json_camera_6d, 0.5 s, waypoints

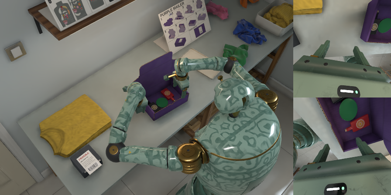R 188 -40 1639, 0 61 80, -43 -72 55, 84. L -58 83 1496, -4 53 85, 90 -34 26, 75. Base. Camera 1422, 0 -60 -80
{"right": {"position": [0.188, -0.040, 1.639], "rotation": [-0.901, 0.348, -0.260, -0.434, -0.716, 0.546], "gripper": 0.084}, "left": {"position": [-0.058, 0.083, 1.496], "rotation": [-0.430, -0.774, 0.465, 0.902, -0.343, 0.263], "gripper": 0.075}, "base": [0.000, 0.000, 0.000]}

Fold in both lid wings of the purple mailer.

{"right": {"position": [0.186, -0.040, 1.641], "rotation": [-0.901, 0.349, -0.258, -0.434, -0.715, 0.548], "gripper": 0.084}, "left": {"position": [-0.059, 0.084, 1.497], "rotation": [-0.431, -0.773, 0.466, 0.901, -0.344, 0.262], "gripper": 0.075}, "base": [-0.011, 0.003, -0.033]}
